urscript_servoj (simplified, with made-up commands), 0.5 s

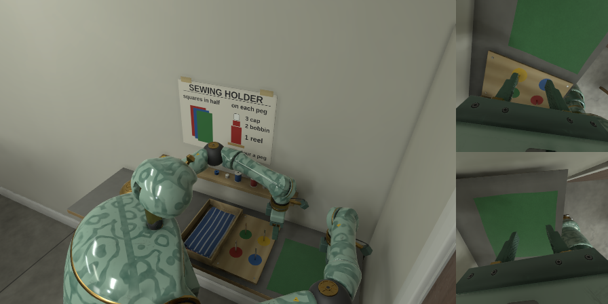R joints 112 19 -104 67 -109 102 -124, 617 -128 923, -1 -1 -100, -65 -76 1, 56. L joints 111 21 -99 87 131 -103 57, 543 78 924, -1 1 -100, -64 -77 0, 56. Torso joints 237. Base. Camera 63 -542 1749, 35 77 -53, 91 -41 1
right: servoj([1.9523, 0.3241, -1.8133, 1.1664, -1.9027, 1.7717, -2.1698])
right: rq_move(125)
left: servoj([1.9384, 0.3644, -1.7272, 1.5169, 2.2784, -1.7902, 0.9930])
left: rq_move(125)
set_torso([0.237])
set_base([0.000, 0.000, 0.0000])

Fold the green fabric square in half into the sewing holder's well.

right: servoj([1.8279, 0.1742, -1.8213, 0.8547, -1.9088, 1.7034, -2.1495])
left: servoj([1.8114, 0.2311, -1.7196, 1.4084, 2.1469, -1.7302, 0.8693])
set_base([0.000, 0.000, -0.0005])
